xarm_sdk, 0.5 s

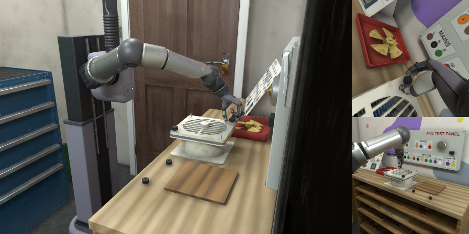R 595 -19 108, -1 0 -100, 89 45 -1, 28, tips 13 19 105, 20 59 105, 5 59 105, -9 34 55. Base. Camera 777 -1035 463, -36 87 -33, 92 38 0
arm.set_servo_cartesian([595.1, -19.2, 107.8, -179.7, -0.3, 116.6])
arm.set_gripper_position(291)
arm.move_thumb(12.6, 19.0, 104.6)
arm.move_index(19.6, 59.4, 105.4)
arm.move_middle(4.8, 59.0, 105.4)
arm.move_ring(-8.6, 33.7, 55.1)
base.move(0.0, 0.0, 0.0)

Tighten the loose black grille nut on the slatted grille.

arm.set_servo_cartesian([597.1, -21.2, 107.7, -179.7, 0.1, 171.4])
arm.set_gripper_position(293)
arm.move_thumb(12.9, 19.3, 104.6)
arm.move_index(19.6, 59.5, 105.4)
arm.move_middle(4.7, 58.6, 105.4)
arm.move_ring(-8.6, 34.0, 55.6)
base.move(0.1, 0.2, 0.0)
